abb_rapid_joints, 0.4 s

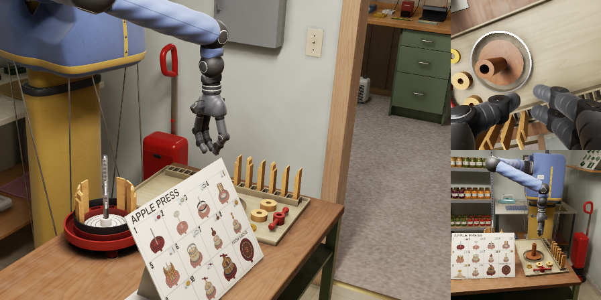R joints 97 24 -113 111 -69 -5 3, 683 -44 187, 6 -1 -100, -99 12 -6, 15, tips 0 -19 176, 15 18 178, -15 18 178. Torso joints 846. Camera 1909 -1496 948, -58 72 -37, 77 64 5
MoveAbsJ [97.2,24.0,-113.2,110.8,-69.0,-4.6,2.5], vmax, fine, tool0;
g_MoveTo 14.8;
Set_thumb [0.0,-19.0,176.1];
Set_index [15.2,18.4,178.0];
Set_middle [-15.2,18.4,177.9];
Set_torso [846.0];

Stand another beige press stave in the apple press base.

MoveAbsJ [96.1,14.1,-113.3,102.7,-66.4,-2.3,-14.8], vmax, fine, tool0;
Set_thumb [0.0,-18.6,176.0];
Set_index [15.2,18.3,178.0];
Set_middle [-15.2,18.5,177.9];
